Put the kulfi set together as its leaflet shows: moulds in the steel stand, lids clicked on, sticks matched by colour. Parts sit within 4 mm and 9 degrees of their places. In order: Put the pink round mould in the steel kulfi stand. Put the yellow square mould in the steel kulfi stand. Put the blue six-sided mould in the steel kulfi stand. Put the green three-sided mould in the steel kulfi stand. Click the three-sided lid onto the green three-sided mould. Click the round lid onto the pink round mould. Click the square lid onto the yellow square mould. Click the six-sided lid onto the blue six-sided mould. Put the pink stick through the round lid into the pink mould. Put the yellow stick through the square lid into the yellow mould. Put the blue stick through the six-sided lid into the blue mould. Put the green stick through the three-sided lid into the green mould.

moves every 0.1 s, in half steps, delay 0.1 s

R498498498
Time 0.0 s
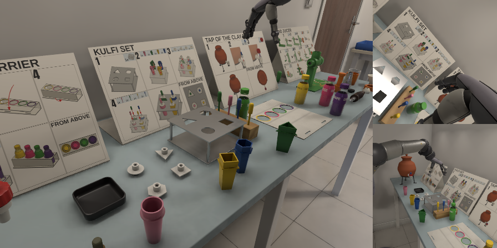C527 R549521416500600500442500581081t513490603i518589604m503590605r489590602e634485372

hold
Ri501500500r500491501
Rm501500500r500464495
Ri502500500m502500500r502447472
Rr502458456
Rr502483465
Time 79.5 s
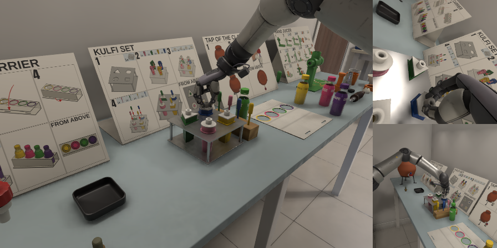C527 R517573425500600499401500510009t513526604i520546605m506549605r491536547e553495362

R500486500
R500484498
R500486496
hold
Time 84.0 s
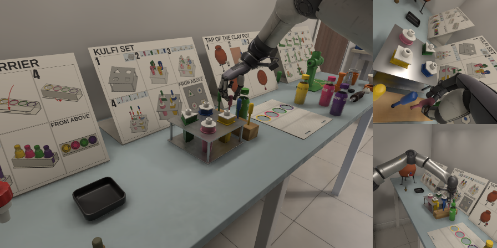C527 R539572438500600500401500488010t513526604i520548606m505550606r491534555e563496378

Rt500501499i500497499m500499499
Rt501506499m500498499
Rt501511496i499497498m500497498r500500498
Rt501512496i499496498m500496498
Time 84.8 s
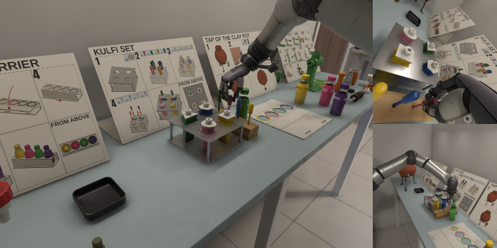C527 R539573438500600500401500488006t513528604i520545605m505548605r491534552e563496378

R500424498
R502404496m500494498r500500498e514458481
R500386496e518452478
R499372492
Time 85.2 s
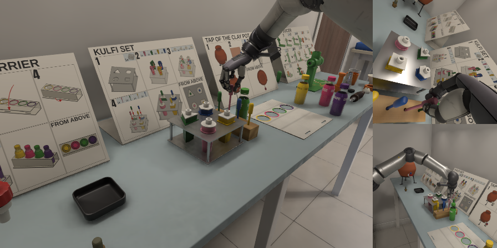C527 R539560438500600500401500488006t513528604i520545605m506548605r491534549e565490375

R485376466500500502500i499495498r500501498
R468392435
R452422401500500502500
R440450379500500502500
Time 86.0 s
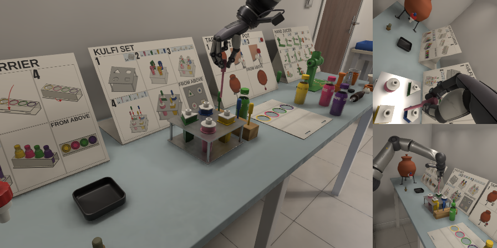C527 R524538410497600501401497488006t513528604i520545605m506548605r491536547e561476345

R450508399498500502500e500490420
R467526430e508488457
R483528464e511490487
hold
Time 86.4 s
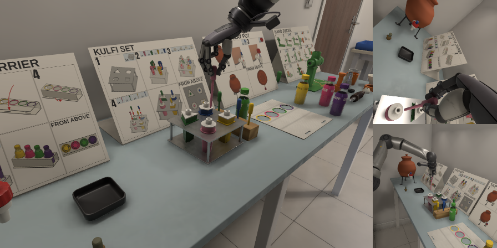C527 R518541396497600500401497488006t513528604i520545605m506548605r491536547e561475335

hold
hold
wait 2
R500508498504500498500
R500516498506500497500e502498502
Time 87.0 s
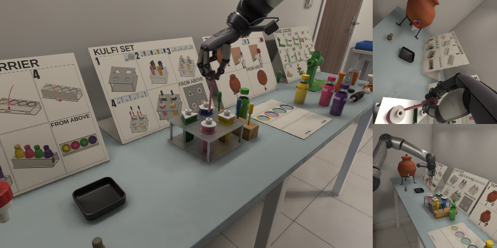C527 R518542396496600500401496488006t513528604i520545605m506548605r491536547e561475335

R500526498e503496506
R500530498504500496500e507494513
R500534498
R500540498
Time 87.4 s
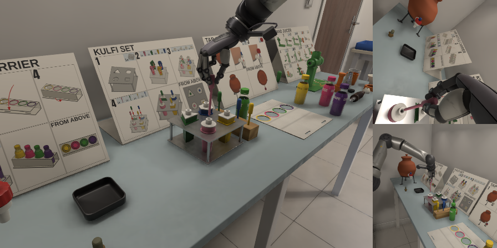C527 R518546396498600502401499488006t513528604i520545605m506548605r491536547e562474336

R498556498
R500572498
R500584498
R500584498
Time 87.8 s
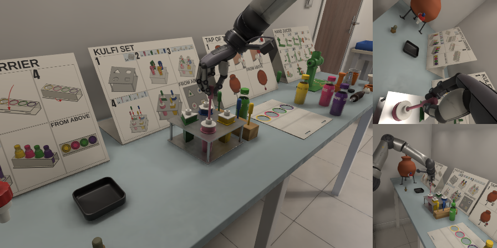C527 R518555396499600503401499488006t513528604i520545605m506548605r491536547e559477339

R500568498
R500550498
R502528498
hold
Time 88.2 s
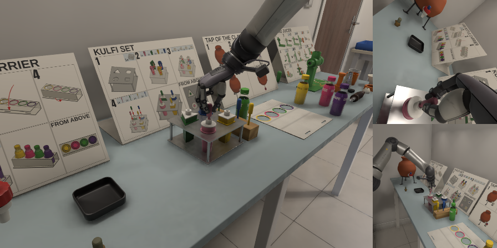C527 R517566396499600503401499488006t513528604i520545605m506548605r491536547e557480343

hold
R500500498
Ri499496499
hold
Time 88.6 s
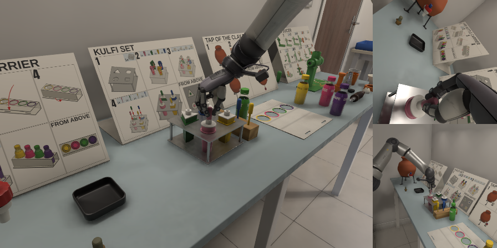C527 R518567396499600503401499488006t513528604i520545605m506548605r491536547e556480343

Rt501508498i500497499m499495498
R500498498t500503499i500499499m500498499
Rt500499500i500501500m500501500
R500496498t500498500i500502500m500502500
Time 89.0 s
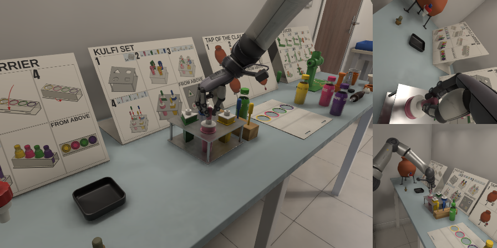C527 R518567396499600503401499488008t513527604i520546605m506549605r491536547e556480343

R500490498t500497500i500503500m500503500
R500474498t500496500i500504500m500504500
R502454498t500490500i500514500m500512500r500499504
R510428505t500493500m500510500
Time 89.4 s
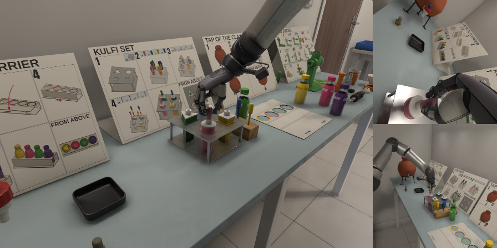C527 R518564396499600503401499488019t513522604i520552605m505555605r491536548e557479342

R525412515t500496500r500499504
R555438538r500499504
R585478559498500500500r500499504
R607518577r500499503
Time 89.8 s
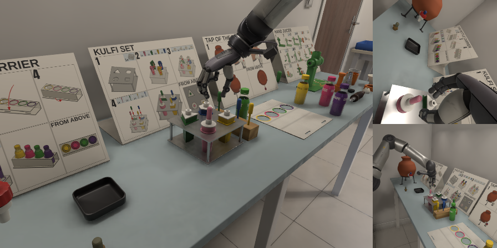C527 R524554401499600503401499488031t513518604i520561605m505561605r491534553e562475343

R618536584496500498500r500500502
R620542586
R616542582498500498500
R600536568
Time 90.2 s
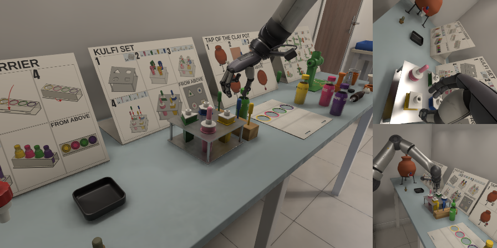C527 R542560415499600501401499488031t513517604i520561605m505561605r491534555e566476358

R579528552
R549516531
hold
hold
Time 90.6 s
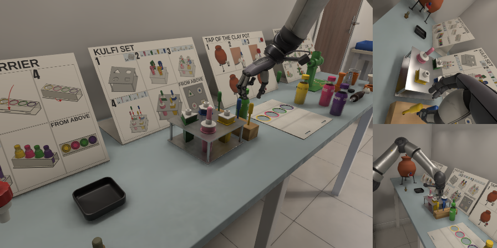C527 R552563422499600500401499488031t513517604i520561605m505561605r491534555e570479366

hold
hold
R500510500t500504500i500495500m500495500
R500522500498500498500
R500534500t500504500i500494500m500495500e502514520
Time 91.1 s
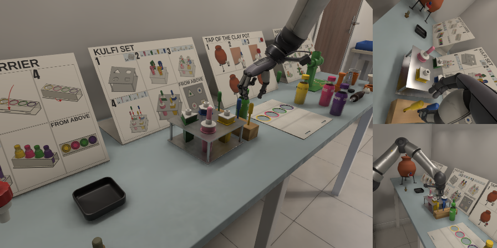C527 R552564422500600501401500488027t513519604i520558605m505559605r491534555e569479367

R502542500t500504500i500494500m500494500
R502540498i500494500m500495500
R502532498t500503500i499494500m500494500
R500524496t500503500i499494500m500494500
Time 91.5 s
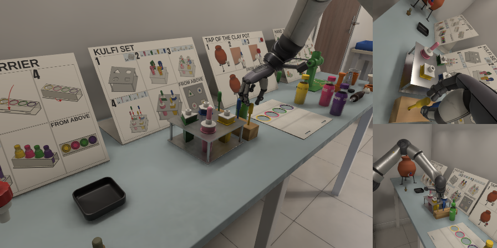C527 R553571422501600500401500488016t513524604i520551606m505552606r491534555e570482370

R498516496t500504500i500494500m500494500
R500508498t500504500i500494499m500494499
Rt500501500i500498499m500499499
Rt500506498i499498498m500498498r500500499
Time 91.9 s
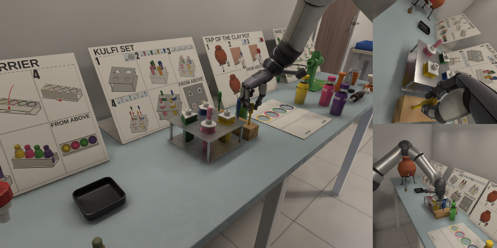C527 R553573422500600500401500488008t513525605i520545606m506546606r491534555e569483371

Rt501511497i499497499m499497498r500500497
Rt501512496i499496498m499495498
Ri499495498r500500498
R500496498i499494498m500494498r500500498
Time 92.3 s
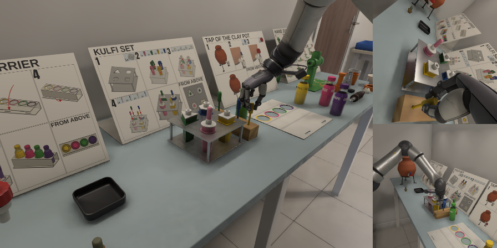C527 R553573422500600500401500488006t513528604i520546605m505547605r491534553e569483371

R500478498r500500498
R500456498t500510497r500500498
R500428496
R498410496r500501498
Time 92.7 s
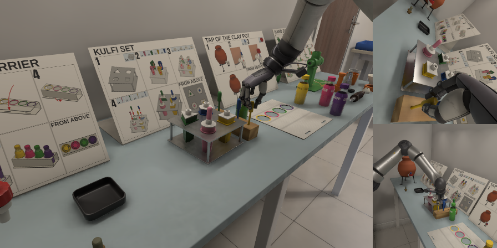C527 R553570422500600500401500488006t513527604i520545605m505547605r491534550e570481369

R495392493
R485382488500500502500
R458386474r500501498
R430400459500500504500
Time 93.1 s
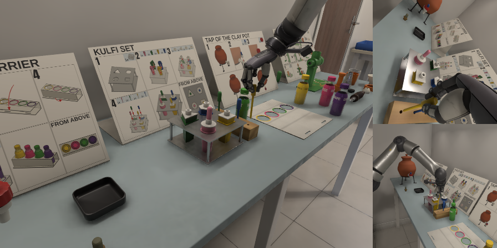C527 R551553421500600500401500488006t513527604i520545605m505547605r491535549e570475361

R405416444500498504500
R397432442500500504500
R415466449500500504500
R441498464
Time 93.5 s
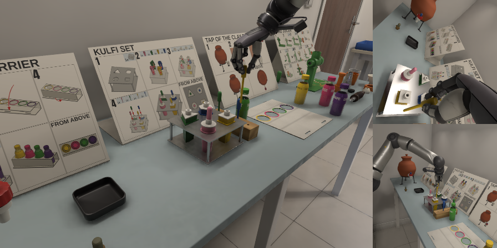C527 R538540414498600500401498488006t513527604i520545605m505547605r491536547e567473349

R470514481
Re500500502
R496504496
hold
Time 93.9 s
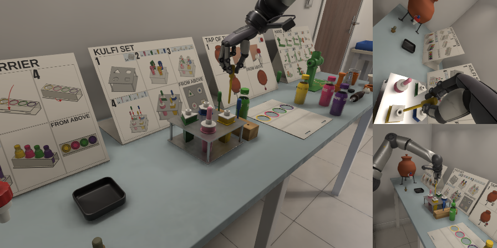C527 R532542411497600500401497488006t513527604i520545605m505547605r491536547e566473348

hold
hold
R500508498
R500516498504500500500
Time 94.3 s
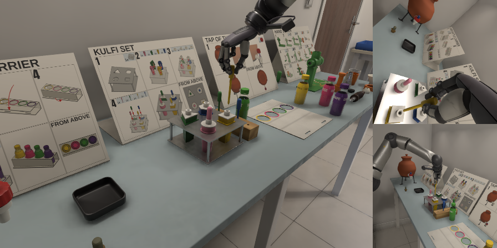C527 R532542410497600500401497488006t513527604i520545605m505547605r491536547e566473348

R500526498
R500530496
R500534498
R500540498
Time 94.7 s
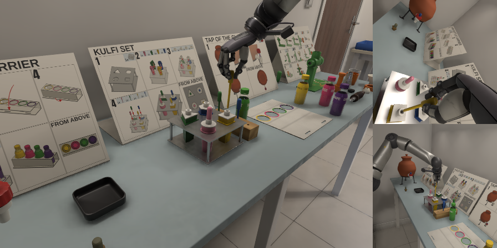C527 R532546410497600501401497488006t513527604i520545605m505547605r491536547e565474349

R500556498
R500572496
R500582498
R502584498
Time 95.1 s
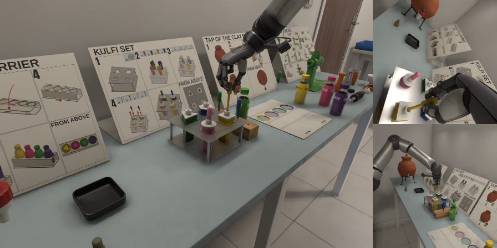C527 R532557410497600501401497488006t513527604i520545605m505547605r491536547e563477352

R500570498
R500550498
R500528496
hold
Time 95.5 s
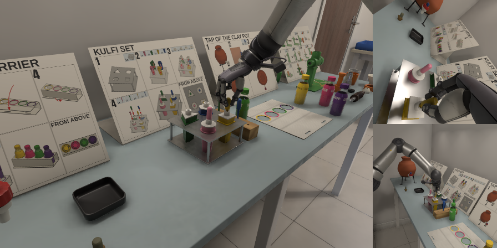C527 R532566410497600501401497487006t513527604i520545605m505547605r491536547e561480356

hold
hold
hold
R500498498t501505498i499498499m500497498
R500496498t501500500i500501500m500499500
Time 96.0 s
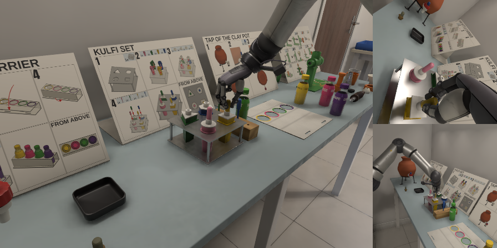C527 R532567410497600501401497488006t513527604i520545605m505547605r491536547e561480356

R500494498t500499500i500502500m500502500
R500490498t500498500i500503500m500503500
R500478498t500497500i500503500m500504500
R500458500t500492500i500511500m500511500r500499502
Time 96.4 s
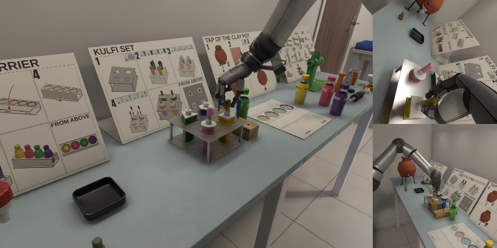C527 R532566410497600501401497488012t513524604i520548605m505550605r491536547e561480356

R504430504t499492500i500513500m500512500r500499504
R511412513t499496500r500499504
R530434543500500498500r500499505
R551474575m500501500r500499504
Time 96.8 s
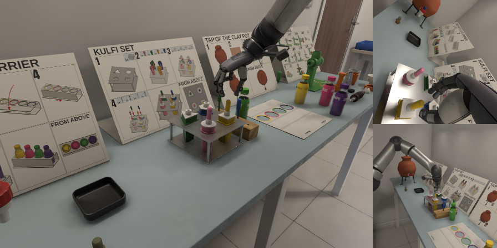C527 R533555412497600501401497487030t513518604i520560605m505561605r491534552e563477353

R565516599498500496500r500499503
R568540603498500496500r500500502
R552550580498500496500
R535550548
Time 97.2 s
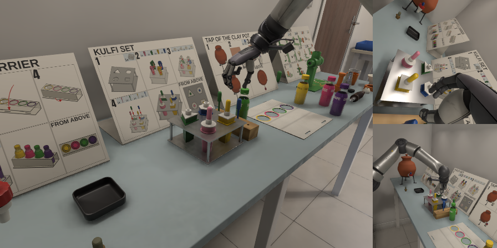C527 R543559428499600500401499487031t512518604i520561605m505561605r491534555e567482367

R516536522
hold
R502508500
hold
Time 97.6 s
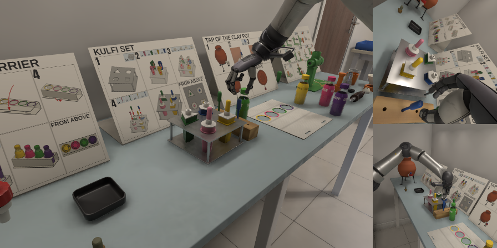C527 R545563431500600500401500487031t512518604i520561605m505561605r491534555e567485371

hold
hold
R500510498t500503500i499496500m500495500
R500520498t500504500e503506510
R500534498i500496500m500494500e503512514
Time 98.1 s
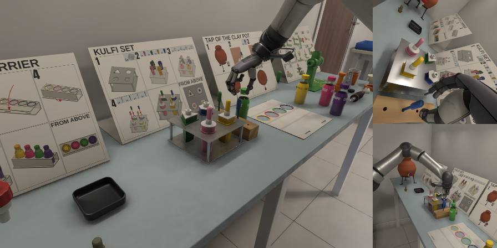C527 R545564431500600500401500488027t513519604i520559605m505559606r491534555e567486372

R500540498t500503500i500496500m500494500e502516516
R500540496t500503500i500496500m500494499e498518516
R500532496t500503500i500496500m500494499e499514512
R500524496t500503500i500496500m500495500
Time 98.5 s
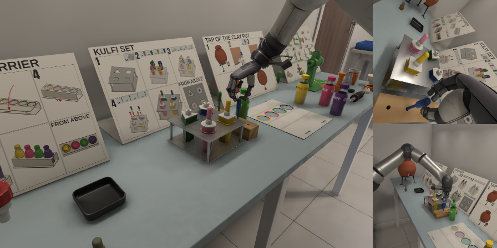C527 R545570431500600500401500488017t513523604i520554605m505551605r491534555e567488374

R500516498t500503500i500495500m500496500
Rt500504500i500495500m500496500
Rt500504500i500495500m500495500
Rt500499500i500499500m500495500
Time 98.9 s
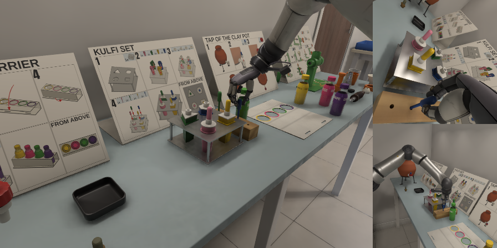C527 R545573431500600500401500488009t513526604i520549606m505546605r491534555e567489375

Rt500503499i500498499m500500499
Rt501508497i499497498m500499498r500500499
Rt501510498r500500497
R500494498
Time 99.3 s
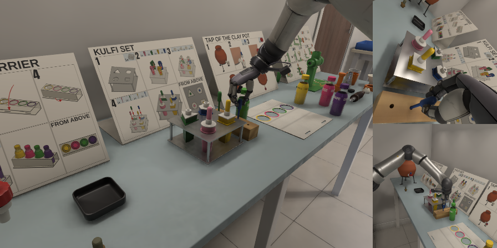C527 R545573431500600500401500488007t513527604i520548605m506545605r491534555e567489375

R500476498t501507498i499495499m499498499r500500498
R500454498m499497499r500500498
R500428498t500507498i499493498m499496499r500500498
R496410496m500497499r500500498
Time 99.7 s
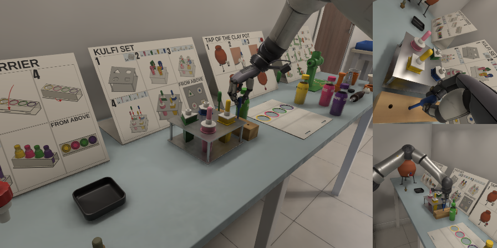C527 R545570431500600500401500488006t513528604i520549606m505544604r491534551e567487373

R477400494t501508498r500500498
R453398489t502509498r500501498
R423402486500500502500i498493498r500501498
R399408482r500501498
